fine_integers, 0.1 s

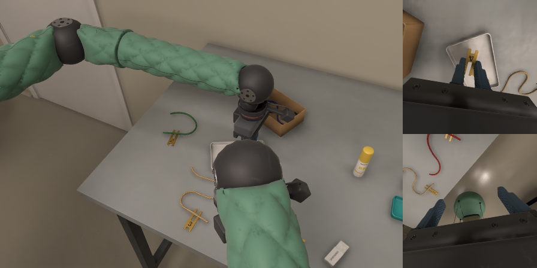R 681 -163 186, 0 0 -100, 0 -100 0, 110. L 886 117 44, 0 0 -100, -86 -52 0, 19. Camera 530 -377 759, 27 62 -74, 88 -46 -6
68082,-16298,18642,31410,-6,-31,11000,88606,11737,4375,27313,-15453,47,1869

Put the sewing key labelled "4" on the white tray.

68046,-16329,18664,31401,-20,-15,11000,88697,11673,2693,27312,-15456,33,0
